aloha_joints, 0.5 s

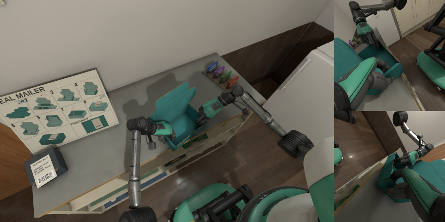R joints 34 26 -20 94 76 -85 -81, 506 -100 839, 26 22 -94, -22 96 17, 15, tips 15 47 123, 23 78 125, 7 76 125, -10 42 59, -22 40 54. L joints 47 31 -33 85 81 -94 -55, 482 126 838, -17 0 -99, 1 100 0, 3, tips 17 -44 123, 22 -64 124, 7 -61 123, -11 -44 54, -22 -42 51. Torso joints 232. Base. Camera 222 260 1578, 47 -25 -85, -46 -89 0
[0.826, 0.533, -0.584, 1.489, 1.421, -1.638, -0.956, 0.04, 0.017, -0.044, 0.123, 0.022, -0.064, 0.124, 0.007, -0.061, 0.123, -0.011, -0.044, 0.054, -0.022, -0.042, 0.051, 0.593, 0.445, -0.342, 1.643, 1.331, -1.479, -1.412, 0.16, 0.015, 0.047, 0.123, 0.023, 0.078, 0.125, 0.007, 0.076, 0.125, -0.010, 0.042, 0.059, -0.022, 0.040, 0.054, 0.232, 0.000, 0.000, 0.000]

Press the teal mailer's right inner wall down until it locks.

[0.820, 0.528, -0.590, 1.473, 1.420, -1.634, -0.964, 0.00, 0.016, -0.073, 0.107, 0.021, -0.053, 0.120, 0.006, -0.050, 0.117, -0.010, -0.043, 0.056, -0.021, -0.042, 0.051, 0.595, 0.442, -0.322, 1.609, 1.381, -1.496, -1.458, 0.00, 0.018, 0.072, 0.111, 0.022, 0.065, 0.123, 0.006, 0.064, 0.122, -0.010, 0.042, 0.058, -0.022, 0.041, 0.053, 0.231, 0.000, 0.000, 0.000]
